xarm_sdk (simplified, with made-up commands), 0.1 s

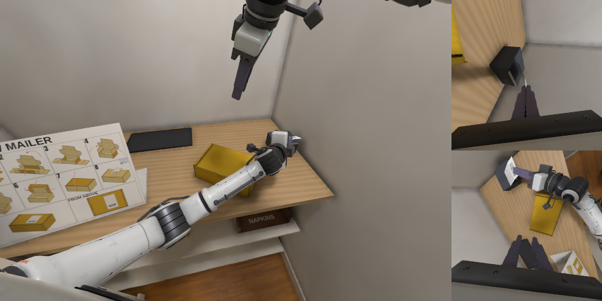R 580 85 1219, 35 24 -91, -93 19 -31, 28. L 702 -117 993, 89 -35 -28, 34 15 93, 0. Base. Head 14 41. Camera 152 20 1372, 73 18 -66, 24 -97 0
right.set_servo_cartesian([580.2, 84.7, 1219.2, -161.2, 16.9, -95.7])
right.set_gripper_position(186)
left.set_servo_cartesian([702.1, -116.9, 992.7, 106.7, 14.6, 72.9])
left.set_gripper_position(1)
base.move(0.0, 0.0, 0.0)
head.move(13.7, 41.2)

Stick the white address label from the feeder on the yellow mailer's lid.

right.set_servo_cartesian([579.8, 85.0, 1219.2, -161.2, 16.9, -95.7])
left.set_servo_cartesian([702.1, -117.0, 993.0, 106.6, 14.6, 72.9])
left.set_gripper_position(2)
base.move(0.1, 0.0, 0.0)
